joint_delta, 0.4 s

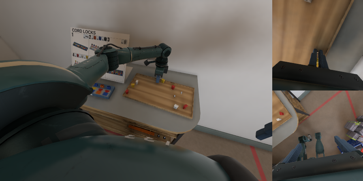R joints 98 50 -76 125 -74 103 -103, 343 -176 1032, 0 0 -100, 0 -100 0, 110. L joints 72 33 -79 58 76 -83 -42, 588 275 798, 0 0 -100, 92 40 0, 7. Torso joints 354. Base. Head 40 48. Camera 90 50 1280, 52 43 -74, 64 -77 0

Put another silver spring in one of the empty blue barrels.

L517507507517503476508493
